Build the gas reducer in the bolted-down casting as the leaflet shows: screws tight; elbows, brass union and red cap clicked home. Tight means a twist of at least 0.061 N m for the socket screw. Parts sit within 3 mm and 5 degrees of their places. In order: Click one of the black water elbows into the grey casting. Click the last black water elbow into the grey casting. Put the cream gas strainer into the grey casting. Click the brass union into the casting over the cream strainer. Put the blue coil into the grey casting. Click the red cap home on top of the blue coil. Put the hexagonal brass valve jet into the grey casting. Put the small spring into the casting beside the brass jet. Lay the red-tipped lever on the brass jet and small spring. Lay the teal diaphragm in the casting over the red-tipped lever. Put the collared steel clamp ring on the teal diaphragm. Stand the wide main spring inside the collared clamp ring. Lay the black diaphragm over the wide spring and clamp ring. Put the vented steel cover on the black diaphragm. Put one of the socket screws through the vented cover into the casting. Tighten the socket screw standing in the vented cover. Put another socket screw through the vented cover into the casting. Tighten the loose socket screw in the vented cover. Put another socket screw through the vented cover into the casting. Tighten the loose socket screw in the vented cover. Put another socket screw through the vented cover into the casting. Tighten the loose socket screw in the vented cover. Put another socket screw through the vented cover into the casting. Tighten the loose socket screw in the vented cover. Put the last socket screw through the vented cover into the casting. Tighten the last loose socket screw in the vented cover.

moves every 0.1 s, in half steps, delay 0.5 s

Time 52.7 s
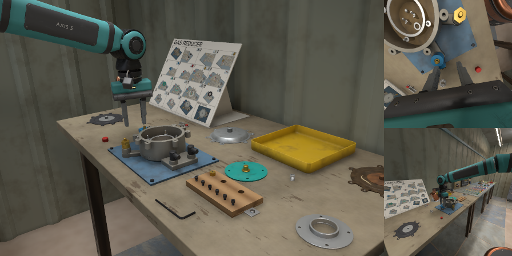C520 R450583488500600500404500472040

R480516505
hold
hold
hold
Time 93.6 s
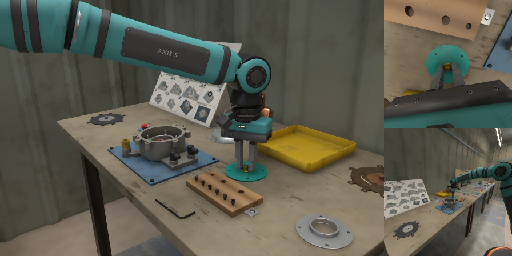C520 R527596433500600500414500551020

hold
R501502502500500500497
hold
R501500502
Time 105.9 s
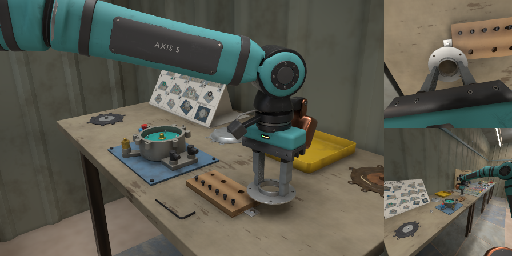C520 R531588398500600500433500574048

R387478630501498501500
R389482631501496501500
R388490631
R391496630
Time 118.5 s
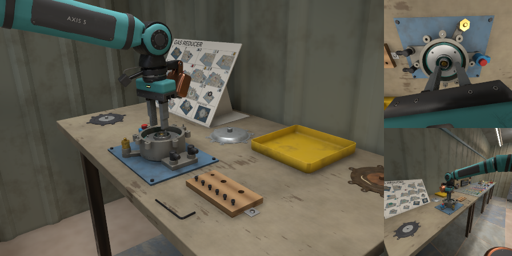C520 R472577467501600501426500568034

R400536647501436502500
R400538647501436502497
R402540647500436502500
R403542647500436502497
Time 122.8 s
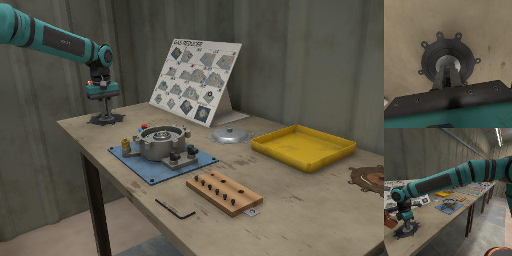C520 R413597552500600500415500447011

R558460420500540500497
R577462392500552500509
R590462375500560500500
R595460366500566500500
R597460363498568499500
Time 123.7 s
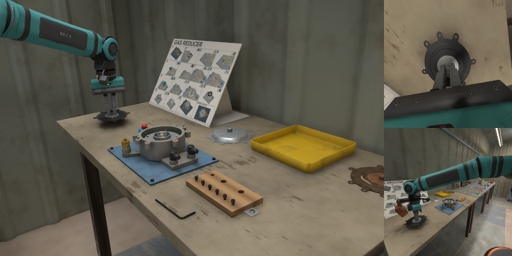C520 R423589537500600500405500470009

R602478357498570498500
R601484356498570499500
R601488356499570498500
R600488357499570498500
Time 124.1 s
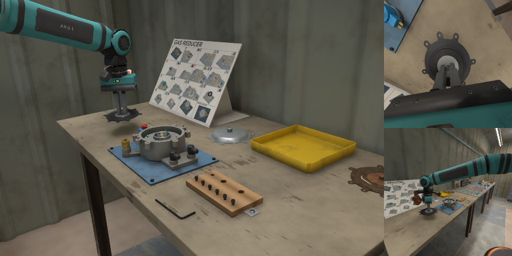C520 R438582516500600500400500507010

R595490366500566500500
R585492380498560501500
R568496405497546500500
R551500430499534499500
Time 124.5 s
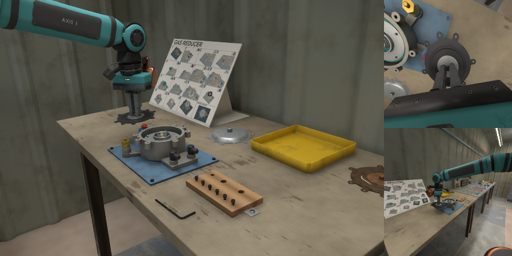C520 R453578494500600500410500543010

R532508459498520499500
R519512479
hold
R505510496500502500500
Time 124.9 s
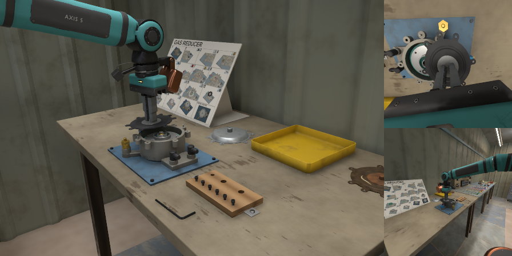C520 R468576473500600501431499572010

hold
R503504499
hold
hold
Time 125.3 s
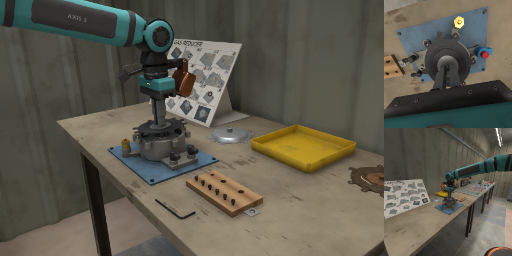C520 R474576464500600500442500582010

hold
hold
hold
hold
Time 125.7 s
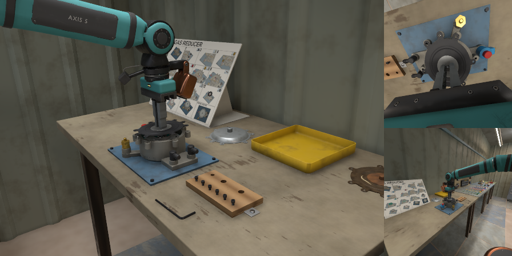C520 R474577464500600500443500582010

hold
R503508499
R503512499
R503516499
R502516501
R502518501
R502518501
R503516499
hold
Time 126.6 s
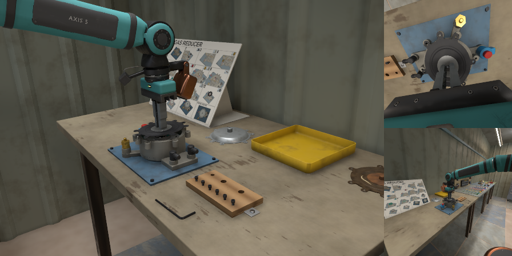C520 R474578464500600500443500582010

hold
hold
R503504499500500500510
hold
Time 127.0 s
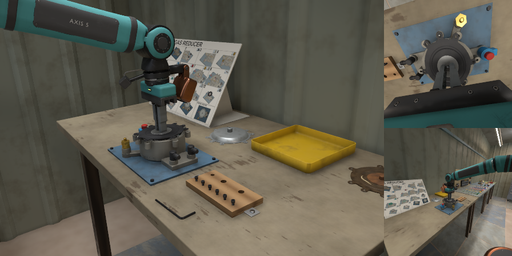C520 R474580464500600500443500582010

hold
hold
R503502499
R509490504
R521476512
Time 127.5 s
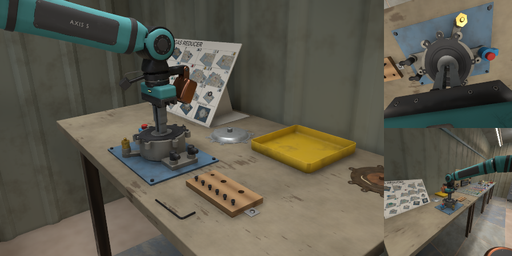C520 R474580464500600500443500582019

R550476530
R582488550
R615506569
R639518584499500502510
R649530590
R653540591
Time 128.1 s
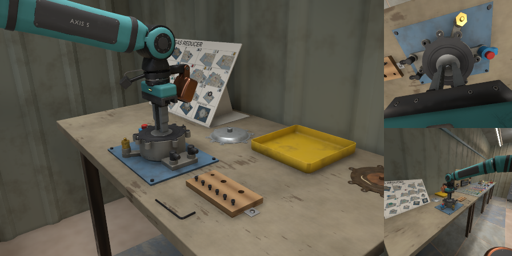C520 R475579464500600500443500582020

R649548590
R639548584
R617542571501500498500
R591534555
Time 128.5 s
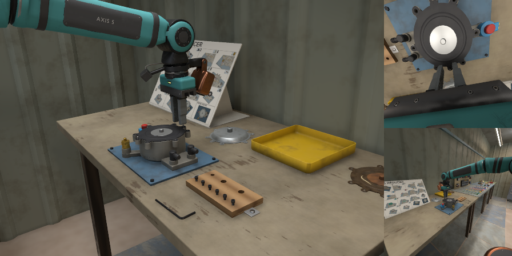C520 R489577473500600500443500582030

R558524535
R534518521
R518514510
hold
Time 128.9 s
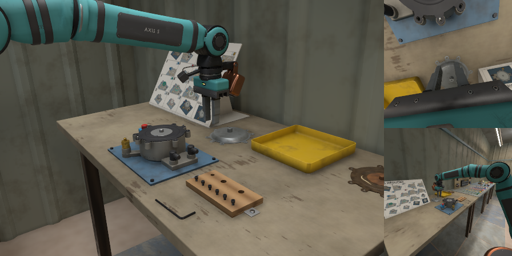C520 R512583487499600499443500582030

hold
hold
hold
hold
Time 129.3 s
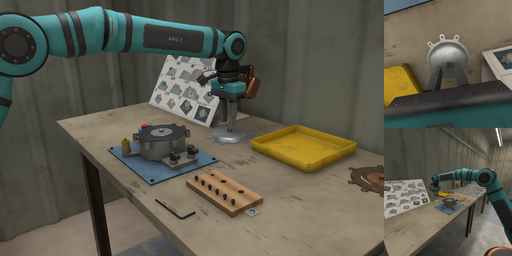C520 R523587494500600500443500582030

hold
R502520501
R502536501
R502542501
R502536501
hold
R503512499500500500493
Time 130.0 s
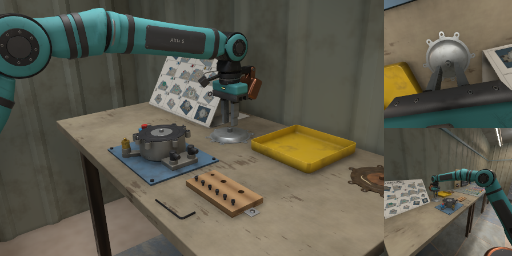C520 R524588494500600500443500582030

hold
R503506499500500500493
hold
R502504501500500500494
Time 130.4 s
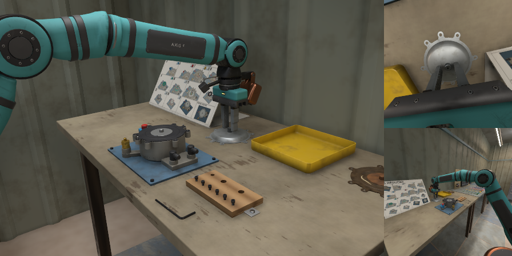C520 R524593494500600500443500582030

hold
R500500500500500500494
R492482494
R480460486
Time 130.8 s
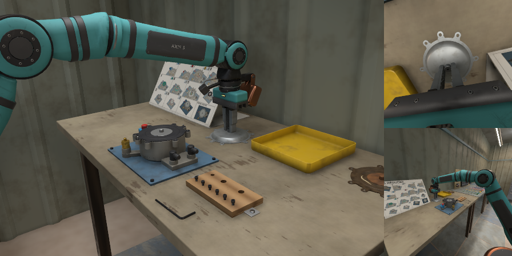C520 R524594494500600500443500582016

R456430472
R433412459
R420408450
R413414447
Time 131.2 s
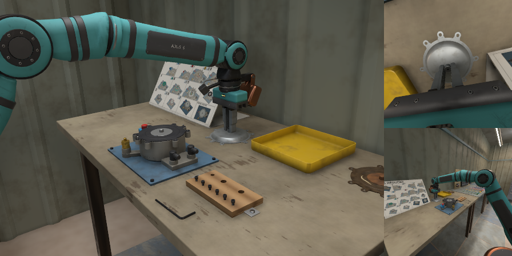C520 R524594494500600500443500582015

R404438441
R391460432
R378478423
R368488416
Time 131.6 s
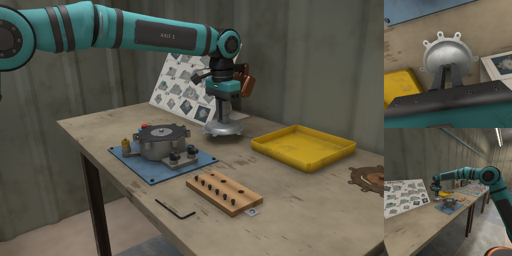C520 R517583490501600500443500582015

R370494418
R380498424
R403502440
R429506456
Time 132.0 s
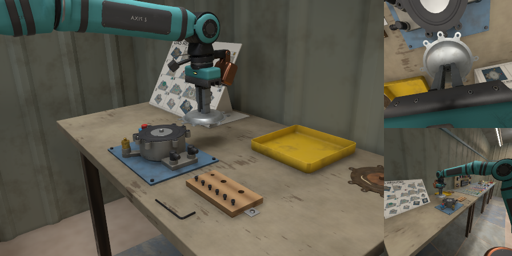C520 R502573481501600500443500582015

R458510473
R480514486
R495512494
hold
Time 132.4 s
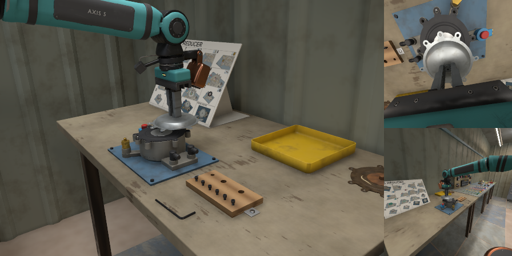C520 R482572468501600500443500582015

hold
hold
hold
hold
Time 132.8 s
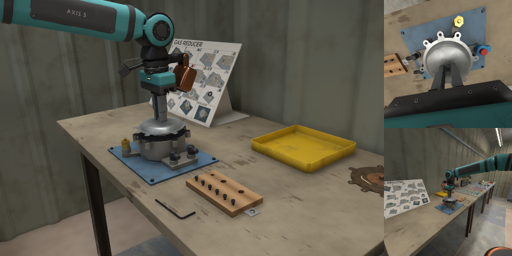C520 R474573464501600500443500582015

hold
R503506499
R503512499
R503516499
R504518501
R504520501
R502520501
R502516501
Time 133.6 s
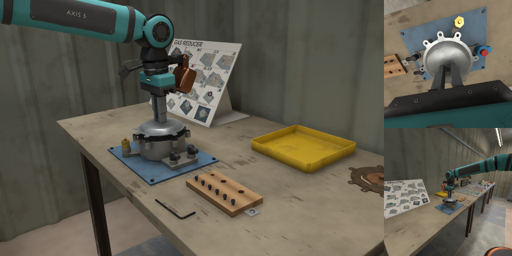C520 R474573464500600500443500582015

hold
hold
R503506499500500500510
R503506499500500500509
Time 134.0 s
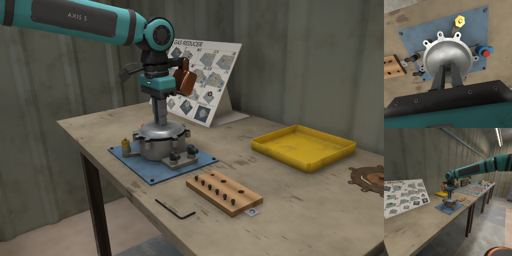C520 R474575464500600500443500582015

hold
hold
R503500499
R505480496
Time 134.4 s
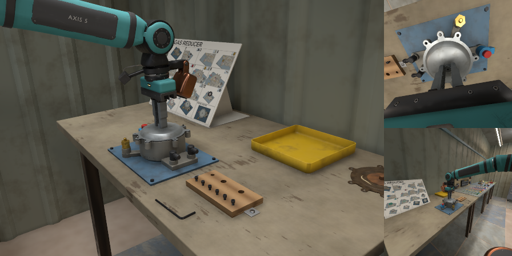C520 R474577464501600500443500582015

R508462488
R521460466502502501500
R535474439502504501500
R554504406500506500500
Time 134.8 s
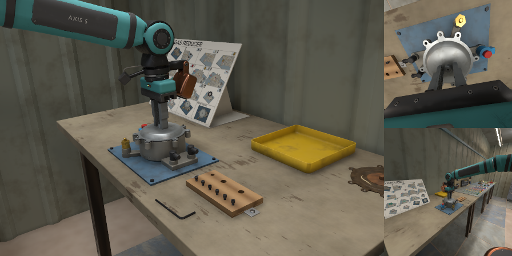C520 R474577464501600500443500582024

R567530379499506502493
R576550363499508502500
R580560356499508502493
R576566359500508500500
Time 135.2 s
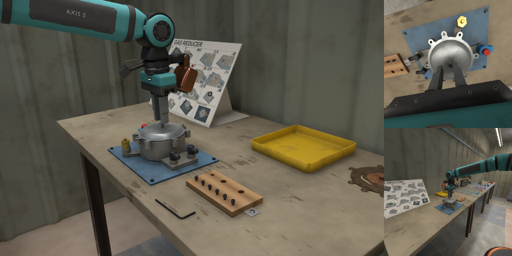C520 R475572461501600500444500583024

R571566367498508499500
R557558390
R546548418498504499500
R529538450
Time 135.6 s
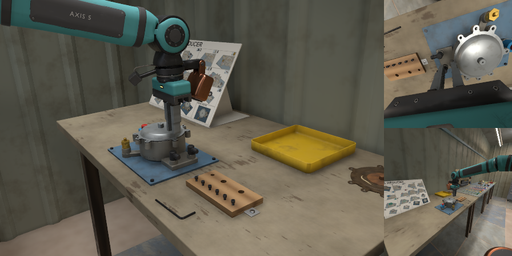C520 R485575443500600501447499585015

R516528472
hold
hold
R503506499
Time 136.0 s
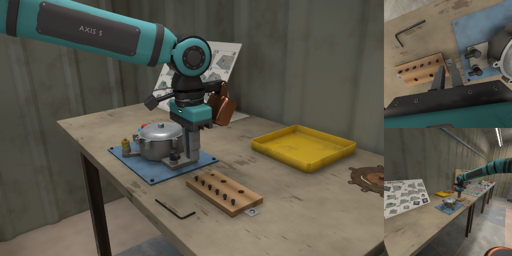C520 R496584423500600501450499587015

hold
hold
hold
hold
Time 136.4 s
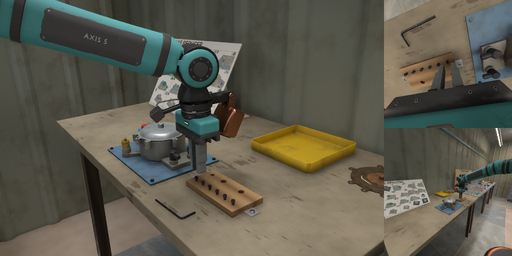C520 R498588418500600500451500587015

hold
hold
R501502503
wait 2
R501516503
R501528503
R501534503
R501528503
hold
R500512500500500500494
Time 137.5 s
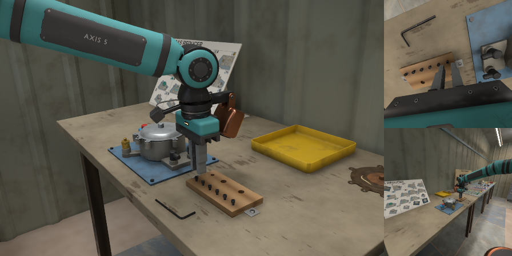C520 R498588419500600500450500587015

hold
R502506501500500500497
hold
R502500501
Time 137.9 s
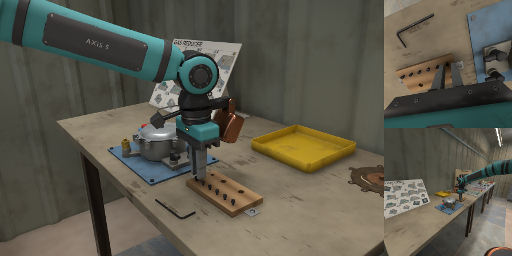C520 R498592419500600500450500587015

R502486501
R501468503500502500497
R497456514500510500500
R489454531499524502500
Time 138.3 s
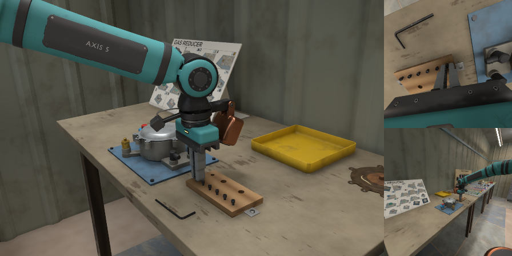C520 R498593419500600500450500587007

R479454559500542500500
R469454583500560500500
R460450600500574500500
R455450609500582500500
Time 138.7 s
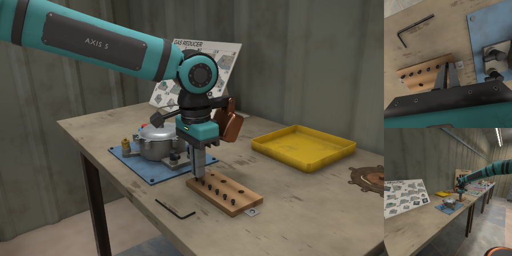C520 R498590419500600500451500587006

R458456605500578502500
R462466594500570502500
R471480574500556502500
R480494554500542500500
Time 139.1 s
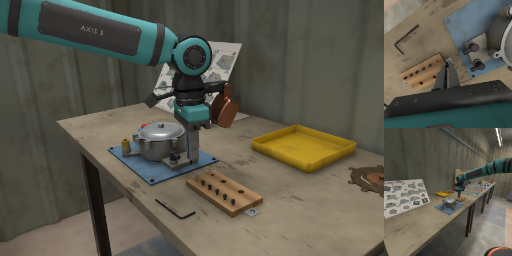C520 R494582428500600500472500596006

R489506532
R496512517
R500512506
hold
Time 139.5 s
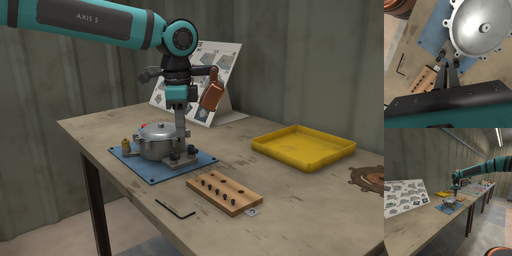C520 R488575443500600500512500599006

hold
hold
hold
hold
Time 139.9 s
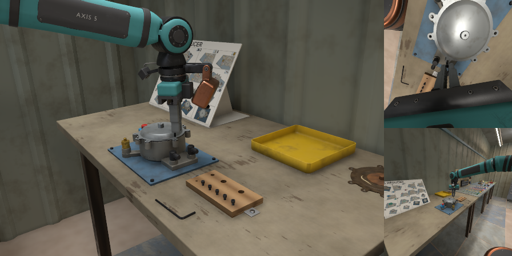C520 R485575449500600499526500597006

R502504501500502500500
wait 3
R502506499510500497500
R502508499517500495500
R502510499517500495500
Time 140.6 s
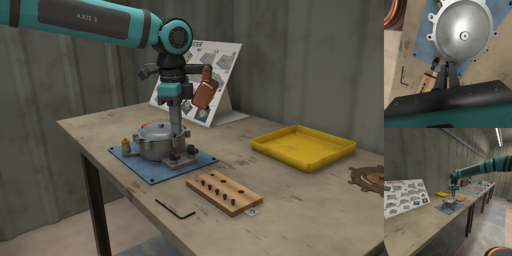C520 R485576449500600500526500596006

R502512499
R502516499506500498500
R502516501
hold
hold
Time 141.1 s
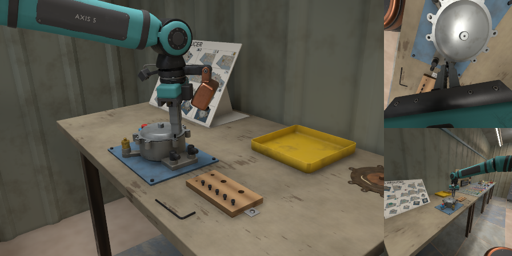C520 R485576449501600503527497596006

hold
hold
R502512499
R502518499500502500500
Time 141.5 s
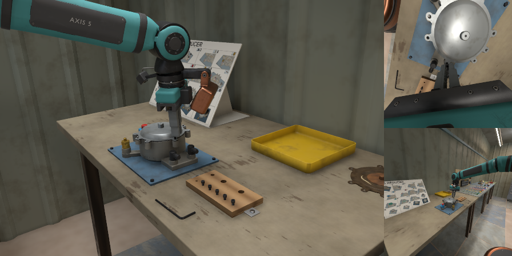C520 R485578449503600508527491596006

R502518499500518500500
R502512499500540500500
R499506498500568500500
R499506498500590500500
R498506496501608502500
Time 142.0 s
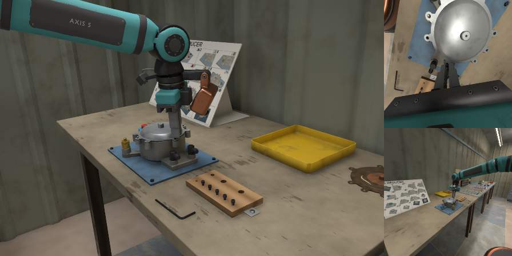C520 R485578449503600508527491596006

R496506498501618502500
R496506498500622503500
R496506499499622502500
R496506500499616502500
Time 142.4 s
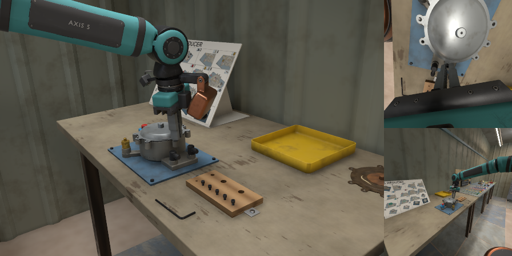C520 R485580448505600507547491588006

R496506500500604500506
R498506502500572500500
hold
R502504500500516502500
